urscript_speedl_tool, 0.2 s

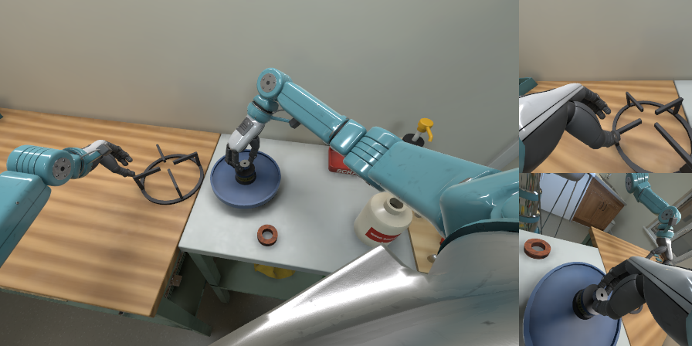R -42 505 430, 0 100 0, -83 0 -56, 19, tips 15 28 124, 24 63 125, 6 62 125. L -355 494 408, 37 91 22, 51 0 -86, 37, tips 15 -21 124, 21 -72 125, 4 -73 125. Base. Head -28 52. Camera 607, 0 79 62, 100 0 0

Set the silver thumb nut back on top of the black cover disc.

speedl(in_tool([-0.001, 0.002, 0.016, 0.00, 0.00, 0.00]), a=5) # right
rq_move(243) # right
set_thumb([-0.009, -0.001, 0.002]) # right
set_index([0.000, 0.000, 0.000]) # right
set_middle([0.000, 0.000, 0.000]) # right
speedl(in_tool([0.000, 0.000, 0.000, 0.00, 0.00, 0.00]), a=5) # left
rq_move(159) # left
set_thumb([0.000, 0.000, 0.000]) # left
set_index([0.000, 0.000, 0.000]) # left
set_middle([0.000, 0.000, 0.000]) # left
set_base([0.000, 0.000, 0.00])
set_head([0.00, 0.00])
